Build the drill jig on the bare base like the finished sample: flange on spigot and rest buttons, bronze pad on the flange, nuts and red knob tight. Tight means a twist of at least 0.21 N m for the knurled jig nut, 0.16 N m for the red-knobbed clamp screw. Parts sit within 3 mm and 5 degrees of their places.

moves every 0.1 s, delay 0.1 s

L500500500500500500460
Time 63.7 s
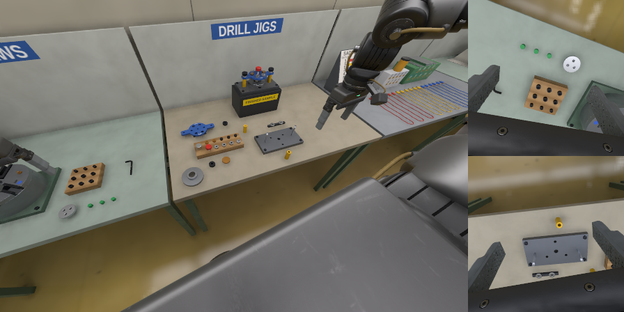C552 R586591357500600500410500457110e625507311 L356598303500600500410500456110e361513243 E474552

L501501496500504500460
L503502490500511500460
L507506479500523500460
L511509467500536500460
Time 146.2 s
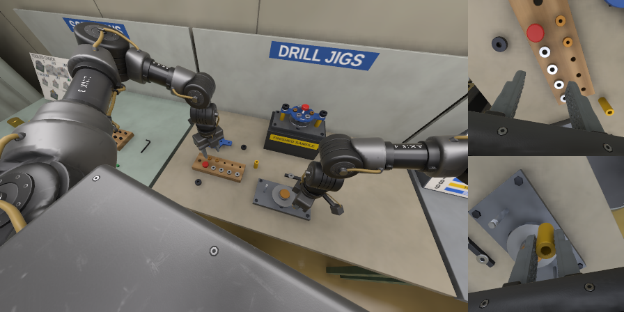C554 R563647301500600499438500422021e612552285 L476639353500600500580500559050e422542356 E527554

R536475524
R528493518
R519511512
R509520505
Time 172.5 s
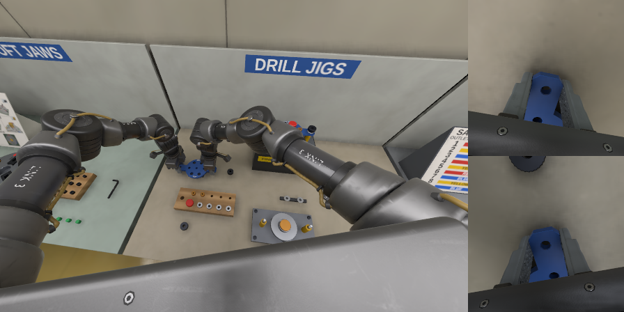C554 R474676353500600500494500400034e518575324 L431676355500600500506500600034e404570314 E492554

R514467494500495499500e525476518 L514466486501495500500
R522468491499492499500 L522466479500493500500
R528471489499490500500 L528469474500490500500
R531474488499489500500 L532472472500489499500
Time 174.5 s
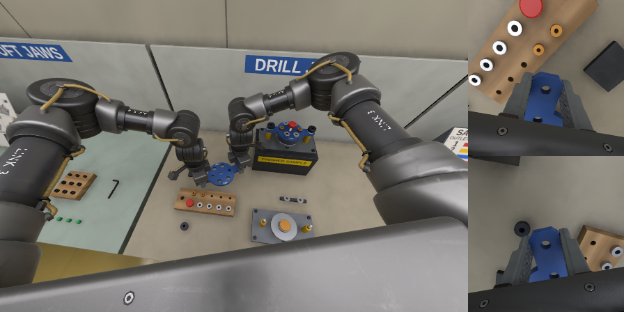C554 R506650340500600500539500408034e559551339 L467650323500600500461500592034e413554319 E492554

B478500499
B462500498
R501494494 B450500498
B443500498
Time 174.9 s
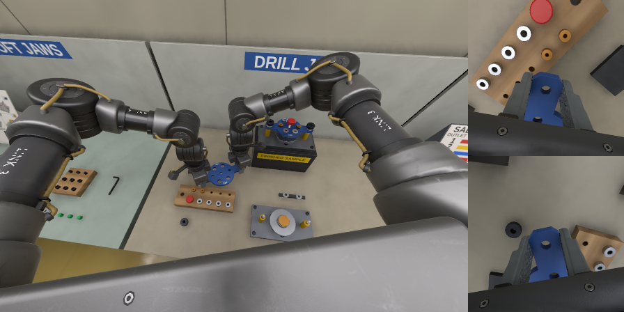C555 R506651338500600499539499408034e560551336 L467651322500600499461501592034e414554315 E492554

B440500498
B443500498
B453500498
B467500498
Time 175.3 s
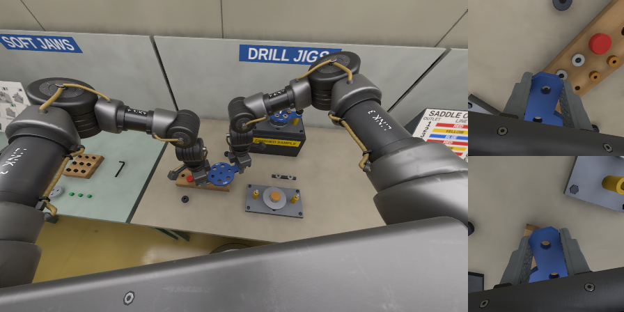C554 R506649341500600501539501408034e558551342 L467649324500600501461499592034e413554321 E492554

B483500499
B495500495
B500500484
R500498500 B500500469
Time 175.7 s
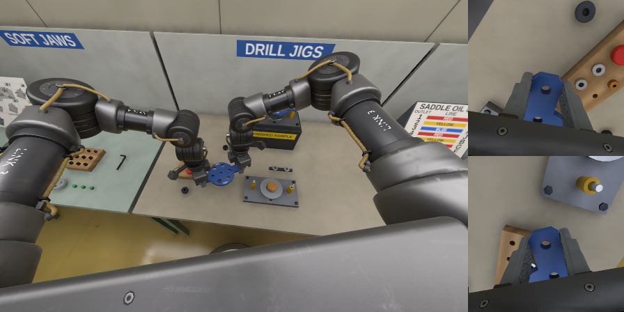C554 R506650340500600500539500408034e559551340 L467650324500600500461500592034e413554319 E492554

R502498499500501500500 B500500454
L503498498 B500500441
R503498499 L503498499 B500500432
B500500426
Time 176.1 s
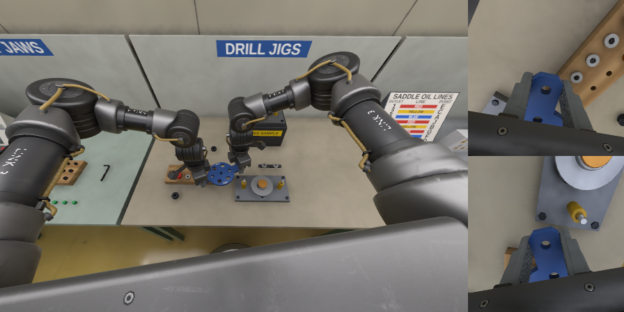C554 R506650340501600500538500408034e559551339 L467650324500600500461500592034e413554319 E492554

L501498499 B500500423
R500498499 B500500424
B500500429
B500500438
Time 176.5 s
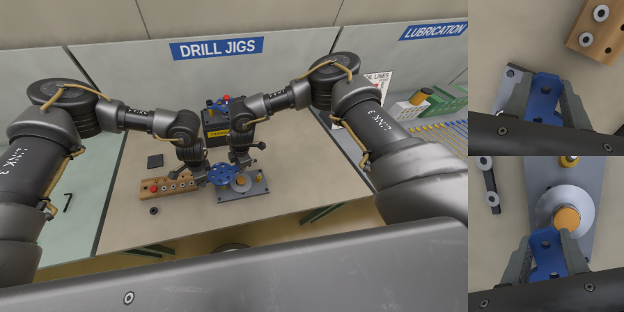C554 R507650340500600500538500408034e559551339 L467650323500600500461500592034e414554318 E492554

B500500447
L498498499 B500500461
B500500476
R497498499
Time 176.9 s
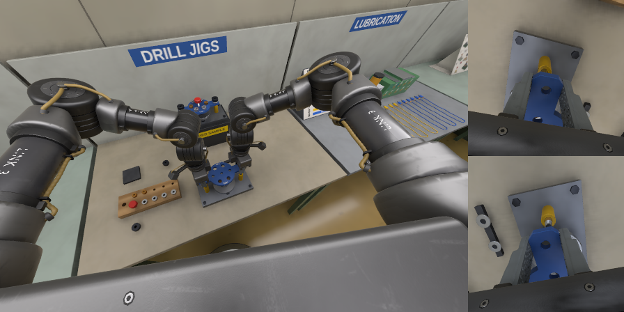C554 R506650340500600500538500408034e559551339 L467650323499600500461500592034e413554319 E492554

L498499498
hold
R499498500
hold
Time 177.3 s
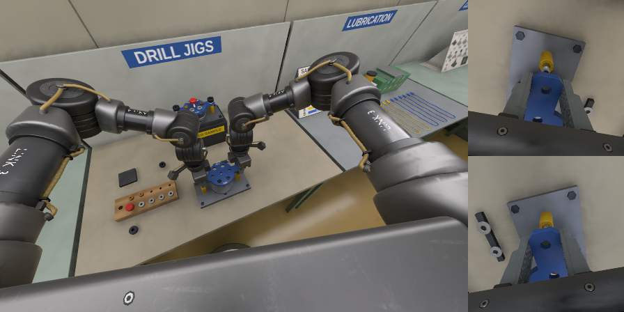C554 R506650340500600500538500408034e559551339 L467650323500600500461500592034e413554319 E492554

hold
hold
L500498499
hold
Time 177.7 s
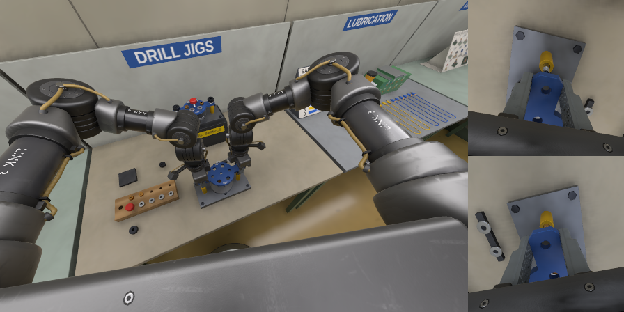C554 R506650340500600500539500408034e558551339 L467650323500600500461500592034e413554319 E492554

hold
hold
R500498499500500500500 L500498499500500500500 E504500
E524500
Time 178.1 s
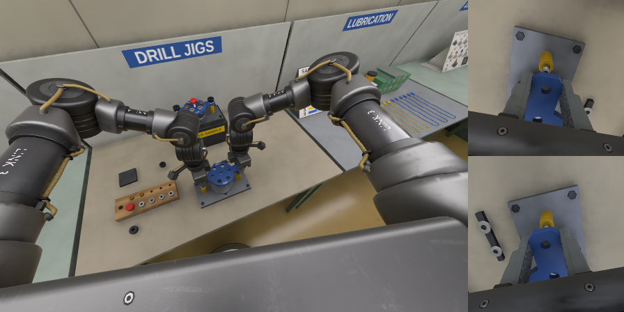C554 R506650340500600500539500408034e559551339 L467650323500600500461500592034e413554319 E492554

E555500
E588500
E609500
E612500
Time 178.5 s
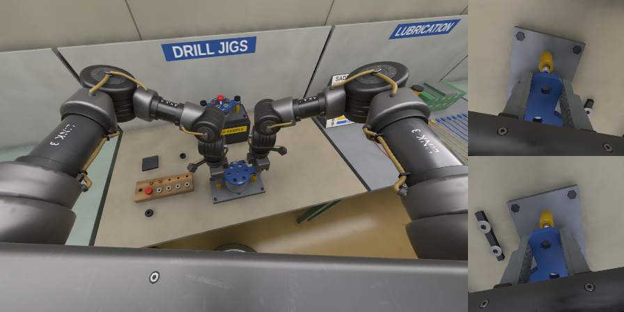C554 R531650336500600500517500401034e582551323 L489650329500600500483500599034e435554336 E505554

E594500
E561500
hold
hold
